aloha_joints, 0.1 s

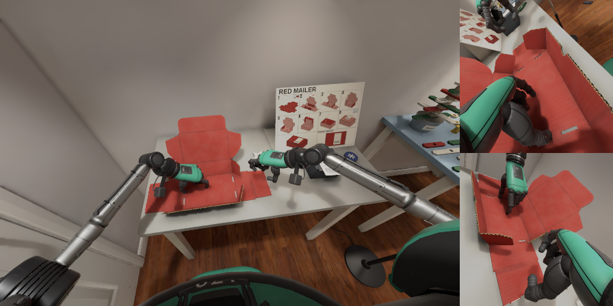R joints 14 57 -33 109 72 -43 -22, 427 -180 86, 4 15 -99, 66 74 14, 28, tips 15 17 109, 16 76 108, 6 44 74, -10 40 66, -21 39 59. L joints 25 23 -35 84 63 -71 -61, 443 74 16, 1 0 -100, -10 99 0, 48, tips 15 -3 124, 15 -89 124, 6 -43 74, -10 -40 66, -22 -39 60. Torso joints 333. Base. Head -8 46. Camera 95 -12 608, 66 -10 -75, -14 -99 1
[0.439, 0.406, -0.602, 1.458, 1.092, -1.232, -1.069, 0.50, 0.015, -0.003, 0.124, 0.015, -0.089, 0.124, 0.006, -0.043, 0.074, -0.010, -0.040, 0.066, -0.022, -0.039, 0.060, 0.245, 0.992, -0.578, 1.905, 1.264, -0.753, -0.390, 0.29, 0.015, 0.017, 0.109, 0.016, 0.076, 0.108, 0.006, 0.044, 0.074, -0.010, 0.040, 0.066, -0.021, 0.039, 0.059, 0.333, 0.000, 0.000, 0.000, -0.140, 0.802]

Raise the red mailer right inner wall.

[0.436, 0.398, -0.607, 1.417, 1.094, -1.218, -1.099, 0.49, 0.013, -0.004, 0.124, 0.015, -0.091, 0.124, 0.006, -0.043, 0.074, -0.010, -0.040, 0.067, -0.021, -0.039, 0.060, 0.385, 0.892, -0.617, 1.656, 1.553, -0.976, -0.967, 0.30, 0.016, 0.016, 0.108, 0.016, 0.078, 0.108, 0.006, 0.044, 0.075, -0.010, 0.039, 0.066, -0.021, 0.038, 0.060, 0.331, 0.000, 0.000, 0.000, -0.139, 0.802]
